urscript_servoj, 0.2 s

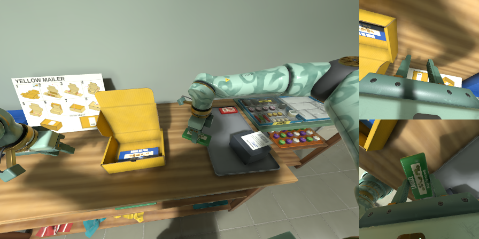R joints 112 38 -107 109 -112 93 -9, 471 -159 134, 1 -1 -100, 78 -63 1, 51. L joints 113 72 -105 121 102 -85 73, 486 326 154, 33 -3 -94, 7 100 -1, 40. Torso joints 274. Base. Head -13 42. Camera 174 -18 515, 72 -16 -68, -22 -98 0
servoj([1.9614, 0.6601, -1.8704, 1.9077, -1.9598, 1.6287, -0.1657]) # right
rq_move(137) # right
servoj([1.9677, 1.2539, -1.8308, 2.1204, 1.7825, -1.4856, 1.2706]) # left
rq_move(162) # left
set_torso([0.274])
set_base([0.000, 0.000, 0.0000])
set_head([-0.2192, 0.7417])

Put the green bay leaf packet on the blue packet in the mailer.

servoj([1.9624, 0.5267, -1.8570, 1.9171, -1.9256, 1.5973, -0.2928]) # right
rq_move(142) # right
servoj([1.9696, 1.2558, -1.8299, 2.1224, 1.7844, -1.4872, 1.2709]) # left
set_base([0.000, 0.000, 0.0001])
